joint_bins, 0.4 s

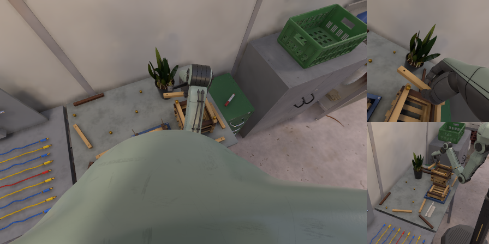R joints 20 12 121 11 -101 -13, 565 -115 212, -5 2 -100, 100 -2 -6, 13, tips 21 43 148, 29 76 148, 5 74 146, -14 49 80. Torso joints 779. Base. Camera 94 -12 878, 43 -8 -90, -19 -98 0

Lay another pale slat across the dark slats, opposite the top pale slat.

127 129 125 127 130 128 0 128 128 128 128 128 128 128 128 128 128 128 128 128 60 124 155
